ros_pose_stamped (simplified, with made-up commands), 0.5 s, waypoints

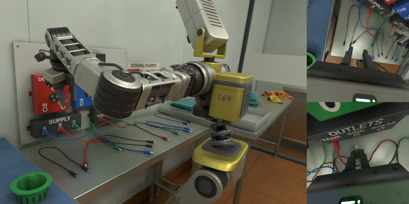R 506 19 88, 50 -4 -87, -8 -100 0, 15. L 355 417 279, 26 -29 -92, 1 -95 31, 31. Base. Camera -264 831 460, 54 -81 -24, -82 -57 8
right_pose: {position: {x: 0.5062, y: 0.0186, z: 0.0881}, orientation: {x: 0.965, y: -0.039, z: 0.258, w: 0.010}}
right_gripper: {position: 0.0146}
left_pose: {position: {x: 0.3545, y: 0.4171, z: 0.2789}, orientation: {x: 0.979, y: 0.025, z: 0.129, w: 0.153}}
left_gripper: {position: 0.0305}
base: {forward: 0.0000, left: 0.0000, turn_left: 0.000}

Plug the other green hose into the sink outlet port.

right_pose: {position: {x: 0.5339, y: 0.0082, z: 0.0864}, orientation: {x: 0.969, y: -0.039, z: 0.244, w: 0.010}}
right_gripper: {position: 0.0000}
base: {forward: 0.0003, left: 0.0000, turn_left: 0.000}
